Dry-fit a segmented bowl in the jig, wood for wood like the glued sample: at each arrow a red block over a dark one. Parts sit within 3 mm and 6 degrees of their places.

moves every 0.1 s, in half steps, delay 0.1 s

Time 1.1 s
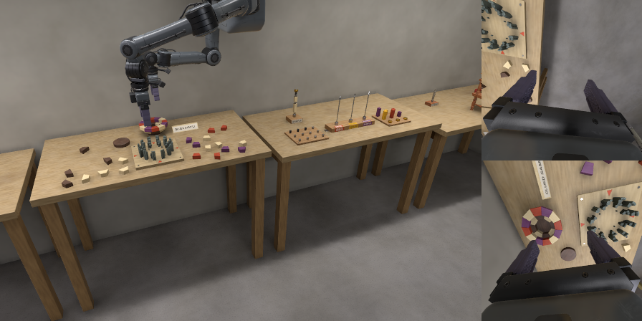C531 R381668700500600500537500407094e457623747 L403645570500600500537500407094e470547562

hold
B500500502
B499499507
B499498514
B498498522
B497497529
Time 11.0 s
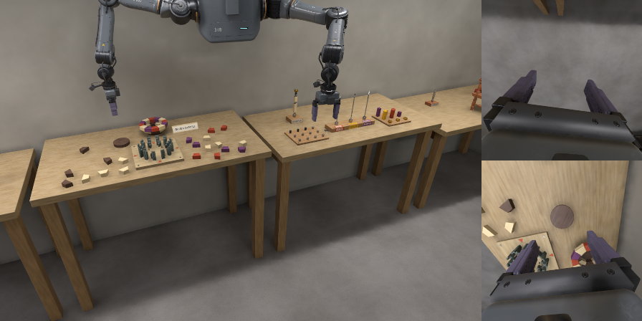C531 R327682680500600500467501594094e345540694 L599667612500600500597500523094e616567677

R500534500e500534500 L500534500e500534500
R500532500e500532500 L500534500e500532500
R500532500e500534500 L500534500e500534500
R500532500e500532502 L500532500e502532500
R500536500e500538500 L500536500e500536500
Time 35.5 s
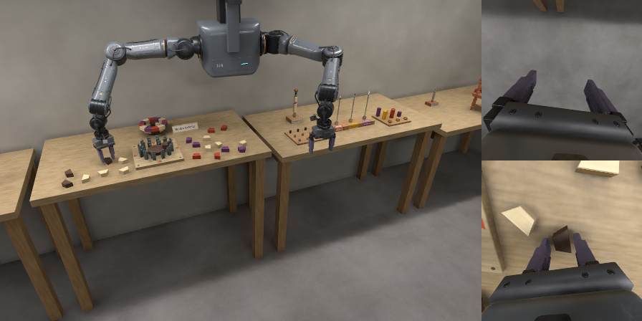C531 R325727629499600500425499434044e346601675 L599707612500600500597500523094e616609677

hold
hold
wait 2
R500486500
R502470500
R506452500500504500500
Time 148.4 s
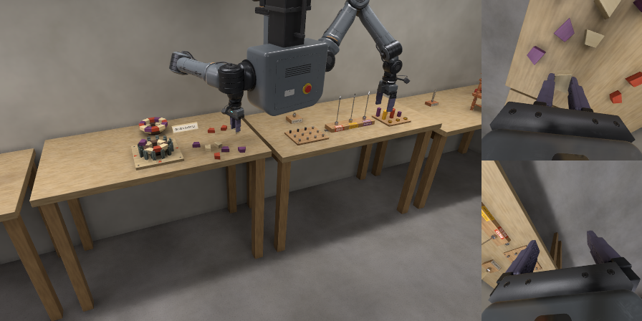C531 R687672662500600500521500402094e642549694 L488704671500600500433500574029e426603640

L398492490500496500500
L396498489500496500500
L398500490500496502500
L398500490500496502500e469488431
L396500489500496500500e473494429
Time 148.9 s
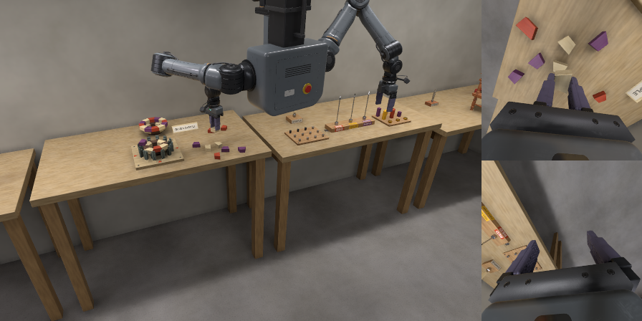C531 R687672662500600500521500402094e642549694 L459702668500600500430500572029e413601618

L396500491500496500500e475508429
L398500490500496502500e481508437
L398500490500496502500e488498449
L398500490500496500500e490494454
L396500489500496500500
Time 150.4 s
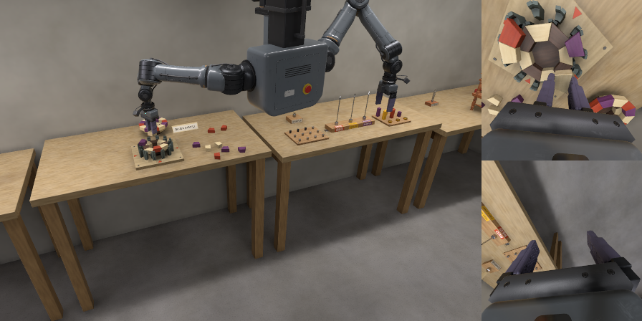C531 R687672662500600500521500402094e641549694 L378702659501600500423501564029e408602599

L476514497500498500500
L490514500
L498510500
L500504500
hold
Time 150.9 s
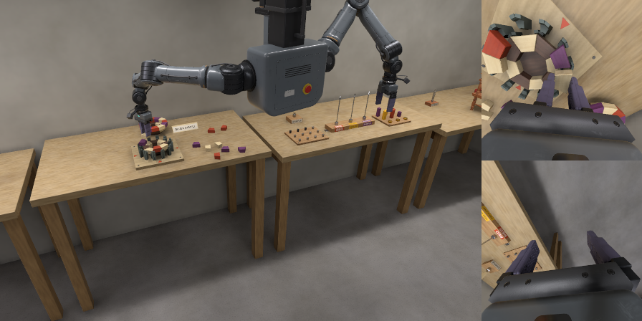C531 R687672662500600500521500402094e641549694 L372706659500600500422501563029e408605603

hold
L500508500
L500518500
L500524500
L500524498
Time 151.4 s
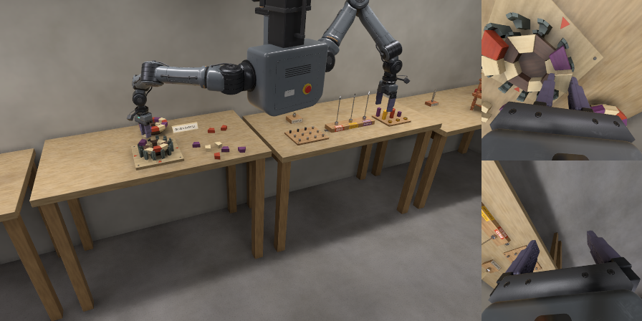C531 R687672662500600500521500402094e641549694 L371708659500600500422500563029e408606603

L500520498
L500516500
L500510500
hold
hold
L500492500
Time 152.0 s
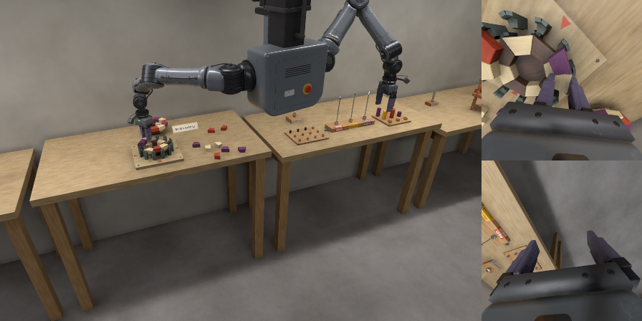C531 R687672662500600500521500402094e642549694 L371712658500600500422501563029e409608604

L500478500
L500470502
L500474502
L500484502
L500492500
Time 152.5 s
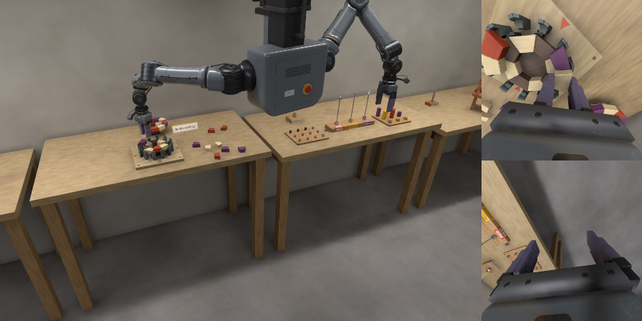C531 R687672662500600500521500402094e641549694 L371706659500600500422500563029e408606603

hold
hold
hold
L502508500e500494504
L502518500e500502506
L500522500
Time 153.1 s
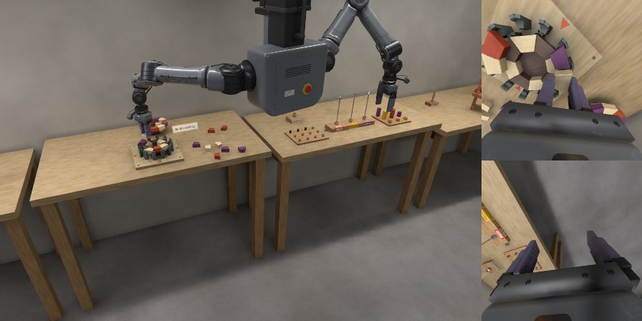C531 R687672662500600500521500402094e642549694 L372706658500600500422501563029e408605603

L500526498500498500500
L500522500
L500516502
hold
L500506500
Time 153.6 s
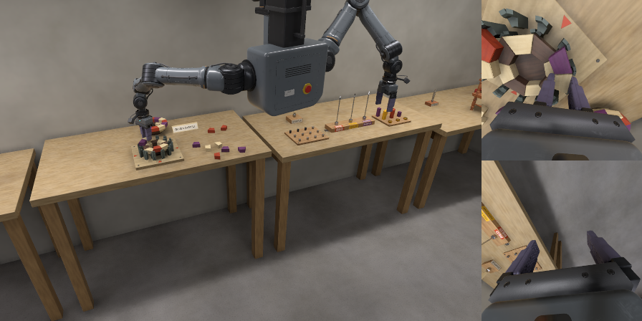C531 R687672662500600500521500402094e642549694 L372712659501600500421501562029e409608604

hold
hold
L500506500500500502510
L500506500500500502506
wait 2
L500506500500500500500
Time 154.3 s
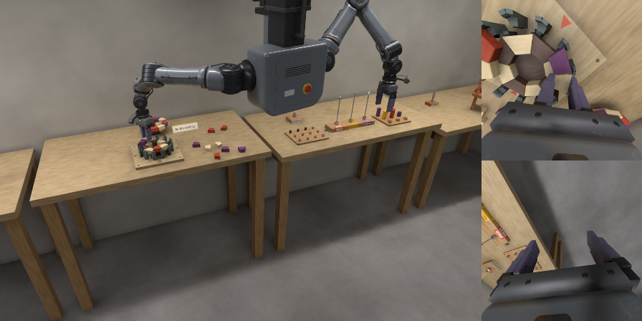C531 R687672662500600500521500402094e642549694 L372712659500600500421500562030e409608604

hold
hold
hold
L500486500
L504472498500502500511
L530472499500506500500
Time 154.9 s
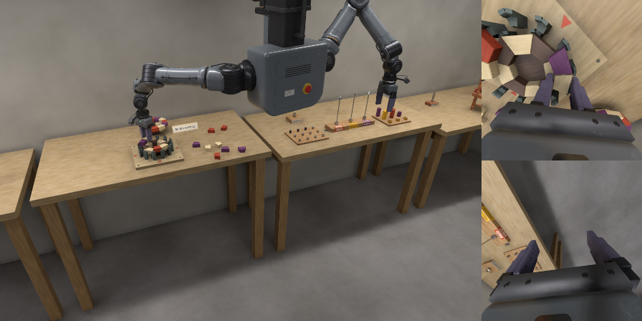C531 R687671662500600500521500402094e642549694 L372712659500600500421500562035e409608604

L560480499500512500500
L586490498500518500500
L600496498500520500500e495486466
L606500497500522500500e497486474
L604500497500522498500
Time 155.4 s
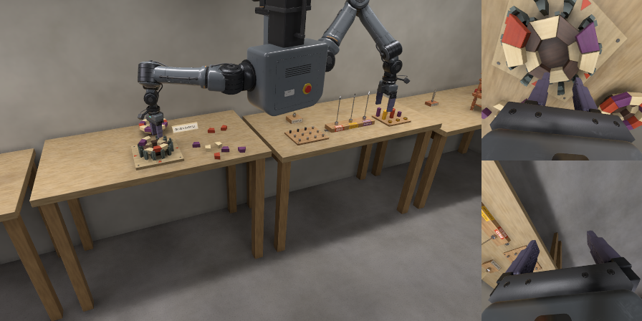C531 R687672662500600500521500402094e642549694 L393707658499600500432500573046e407602594

L604502497500522498500
L604500499500522500500
L604500499500522500500
L606502499500522498500
L604504497498522498500e505500534
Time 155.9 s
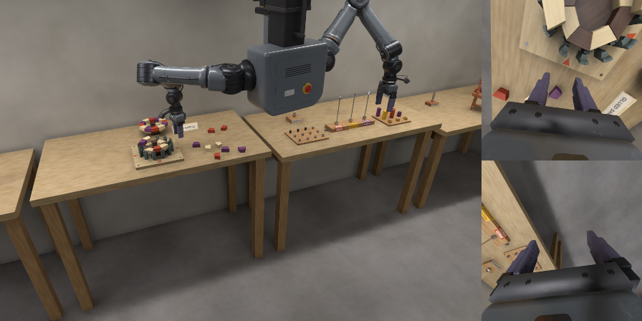C531 R687672662500600500521500402094e642549694 L422707658499600501449499586046e407603595

L604504499498522500500e506494546
L604506499500522500500
L604510497500522498500
L604512497500522498500
L604516499500522500500
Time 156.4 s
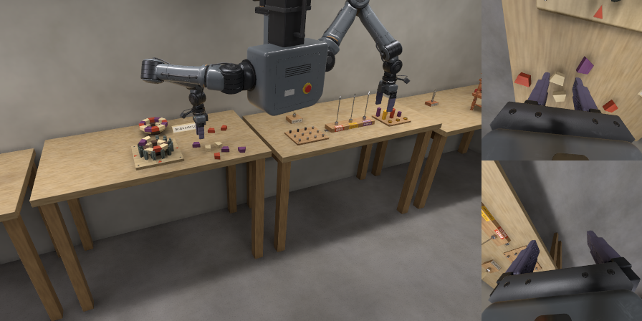C531 R687672662500600500521500402094e642549694 L448708657500600500466500594046e409604606

L600522498500522500500e528518583
L592528498500522498500e533518580
L574536497500522498500e531526565
L554538498500520500500e528536549
L530536501500516500500e517528529
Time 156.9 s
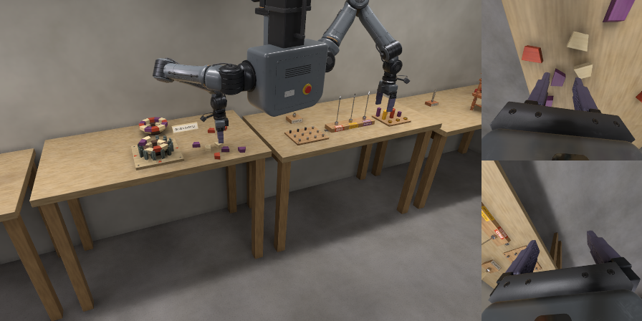C531 R687672662500600500521500402094e641549694 L474715656500600500487500599046e417610627

L512530501500512500500
L502518500500508500500
L502510500
L500504500
hold
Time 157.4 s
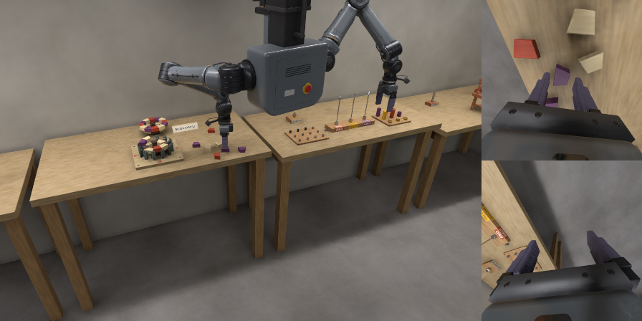C531 R687672662500600500521500402094e642549694 L479722656500600500497500600046e420615632

hold
L500512500
L502524500500502500500
L502522498
L500514500
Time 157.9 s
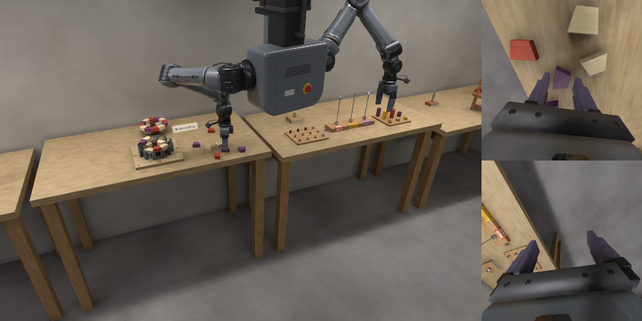C531 R687672662500600500521500402094e642549694 L479726656500600500498500600046e421617632

L498508500
hold
hold
L500500500500500500475
hold
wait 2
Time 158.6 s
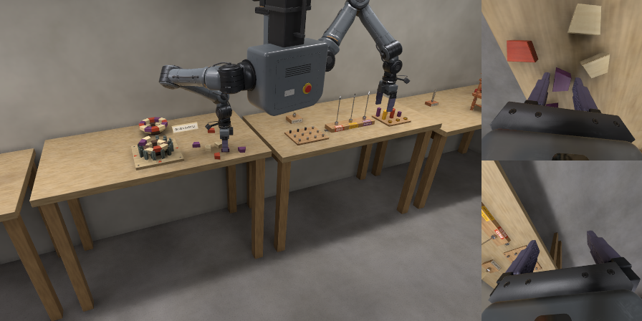C531 R687672662500600500521500402094e642549694 L478727656500600500498500600036e421618632

hold
hold
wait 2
L500488500
L500474500500498500500
L496458500500490500500
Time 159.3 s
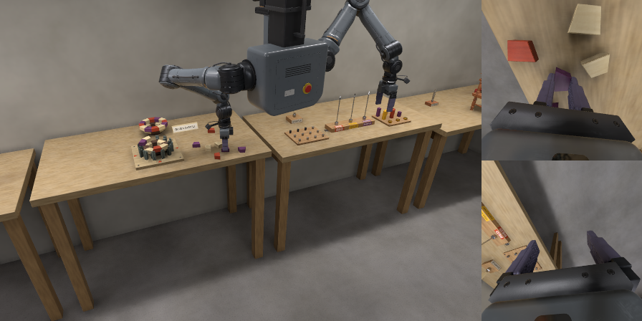C531 R687672662500600500521500402094e642549694 L479725656500600500498500600029e420617632

L492444500500480500500
L478434497500472500500
L460432494500468500500e474450455
Re500502500 L444442492498466500500e471452441
L432454491498464500500e469462429
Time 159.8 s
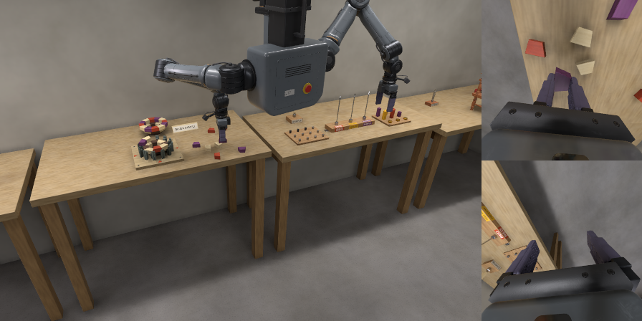C531 R687672662500600500521500402094e642549694 L474710656500600501478499598029e416607625

L424470491500464500500
L420482488500466500500
L417492486500466500500
L414496488500464500500
L416500488500464500500
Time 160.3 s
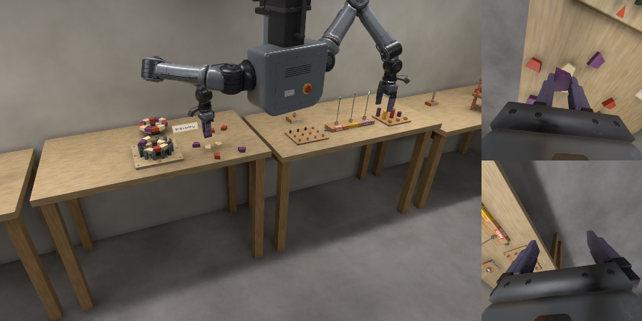C531 R687672662500600500521500402094e642549694 L450703652500600500443500582029e408602599

L416500490500464502500e494496446
L416500488500466502500
L416500488500466500500
L414500488500464500500
L416500488500464502500
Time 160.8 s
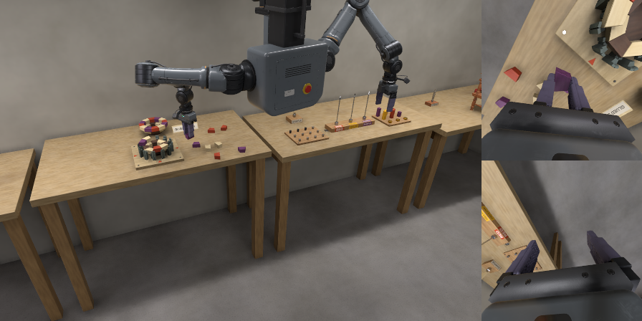C531 R687672662500600500521500402094e642549694 L427702649501600500419500558029e407603584

L418500488500464502500
L422502491500466500500
L432504491500466500500e501496488
L446506494500466500500
L466510497500472502500
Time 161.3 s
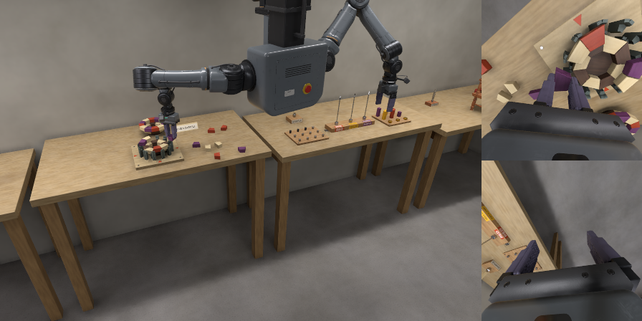C531 R687671662500600500521500402094e642549694 L406703646500600500404500528029e407603580

L482516497500480502500
L494512500500490500500
L498506500500496500500
hold
L500502500
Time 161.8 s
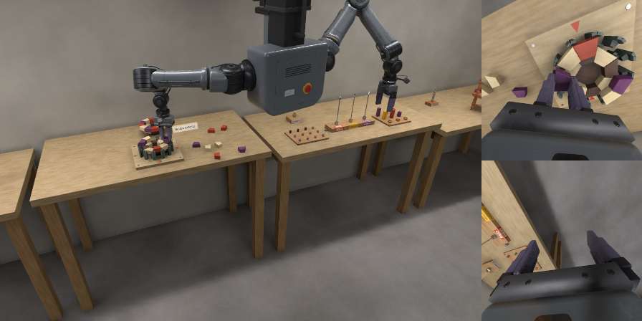C531 R687672662500600500521500402094e642549694 L402706646500600500401500515029e407604580

hold
hold
L500508500
L500516500
L502522498
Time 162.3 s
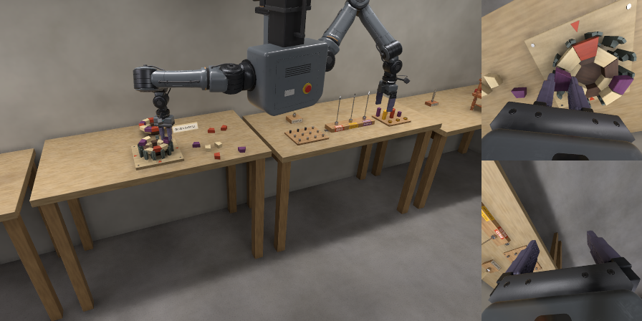C531 R687672662500600500521500402094e642549694 L402707646500600500401500515029e407605581

L500524498
L500520498
L500514498
L500508500
hold
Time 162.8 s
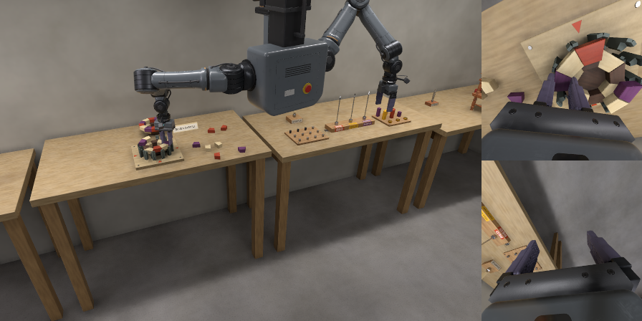C531 R687672662500600500521500402094e642549694 L402712645500600500401500515029e407606581

hold
L500490500
L500478500
L500472502
L500476502
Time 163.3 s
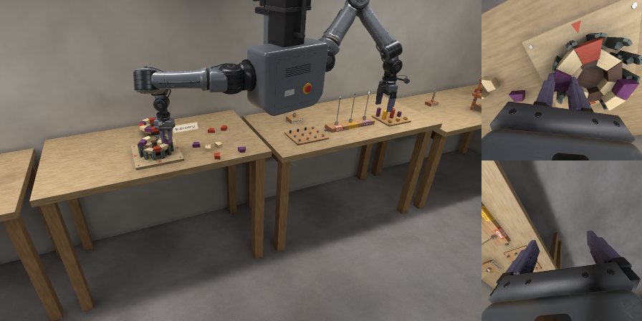C531 R687672662500600500521500402094e642549694 L402709645500600500401500515029e407606581

L500484502
L500492502
L500496502
hold
hold
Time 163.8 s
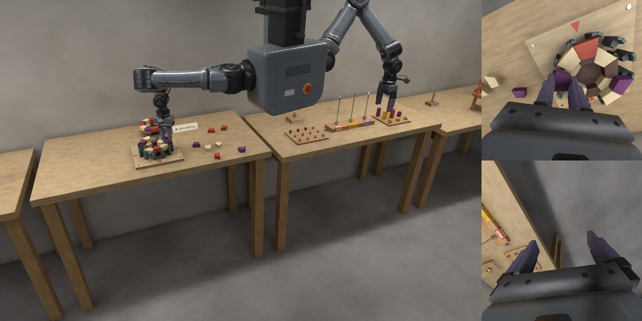C531 R687672662500600500521500402094e642549694 L402706646500600500401500515029e407605580

hold
L500508500
L500516498
L500522498
L500524498
L500520498
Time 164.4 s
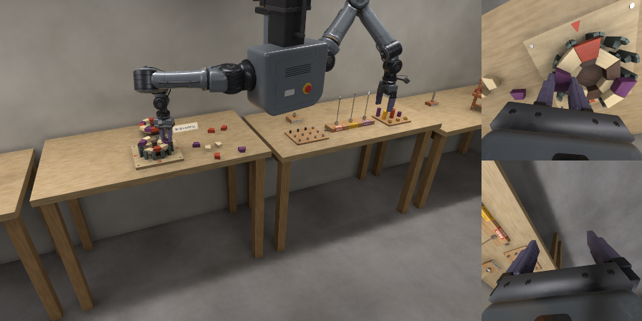C531 R687672662500600500521500402094e642549694 L402709645500600500401500515029e407606581

L500516498
hold
hold
L500490500
L500478502
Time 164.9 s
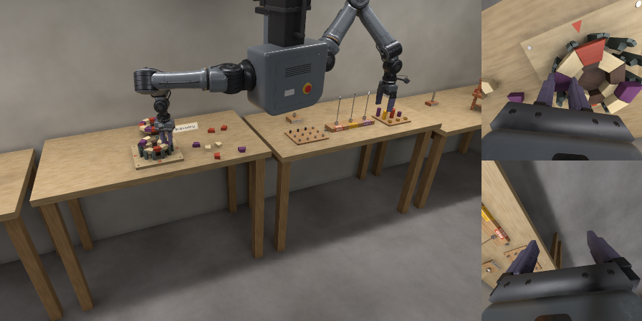C531 R687672662500600500521500402094e642549694 L402712645500600500401500515029e407607581

L500472502
L500476502e500486496
L500484502
L500490500
hold
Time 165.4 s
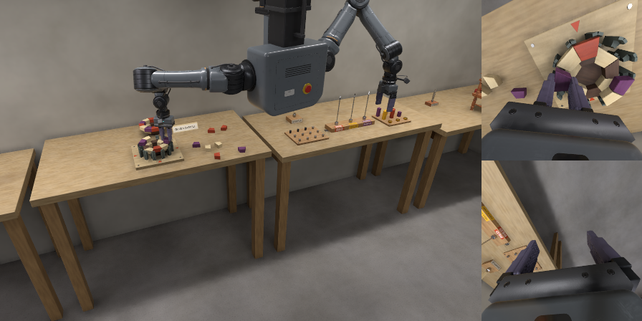C531 R687672662500600500521500402094e642549694 L402706646500600500401500515029e407605580

L500500500
hold
hold
L500488500
L506476500
L532482505
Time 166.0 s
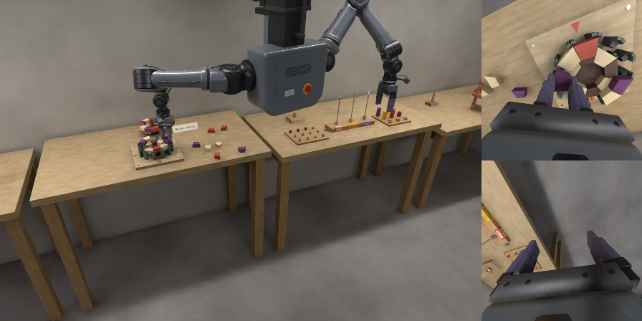C531 R687672662500600500521500402094e642549694 L402705645500600500401500515029e407604580

L562494509500502500500
L586500512
L597500514500502498500e499496528
L599500514500504498500e498494536
L599500514e500496546
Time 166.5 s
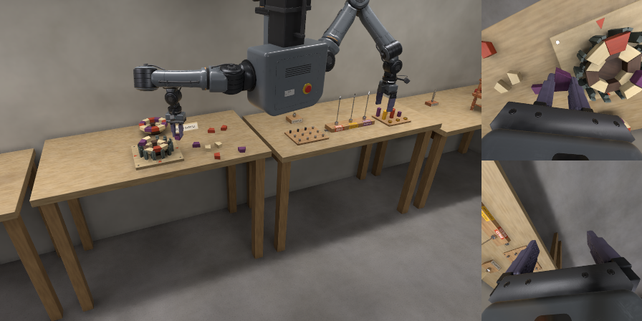C531 R687672662500600500521500402094e642549694 L420703648500600500401500516029e407603583

L600502512500502500500
L599500514500504500500
L599500514500504498500
L599500514e514502581
L599506514500502500500e520504591
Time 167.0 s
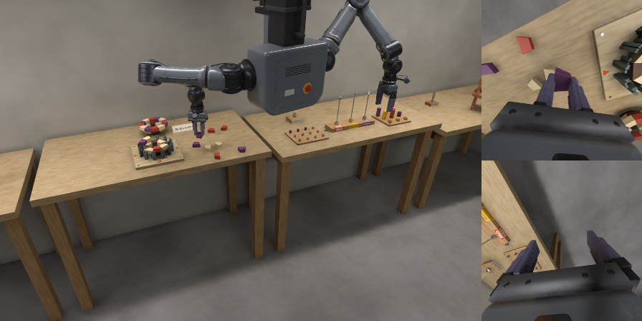C531 R687672662500600500521500402094e642549694 L451703652500600500402500520029e408604604

L597512514500504500500e524510591
L592524512500504498500e530520591
L582538512
L558550509500502500500
L536552506500504500500
